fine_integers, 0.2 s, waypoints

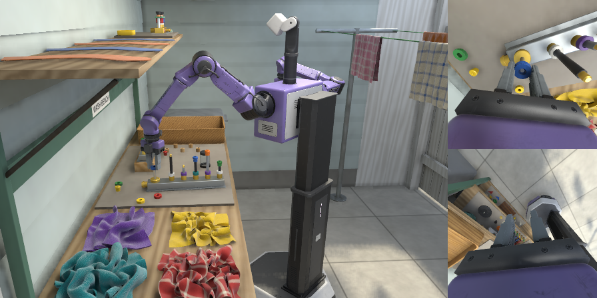R 383 -430 272, 0 0 -100, -95 -32 0, 33. L 359 584 121, 0 0 -100, -93 -36 0, 31. Base. Camera -924 1494 749, 64 -69 -33, -73 -68 0
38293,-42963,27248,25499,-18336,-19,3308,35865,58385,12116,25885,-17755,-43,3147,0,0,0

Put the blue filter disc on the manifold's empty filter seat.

38271,-43021,27228,25500,-18337,-22,3308,35887,58283,9616,25910,-17764,-30,28,0,0,-6
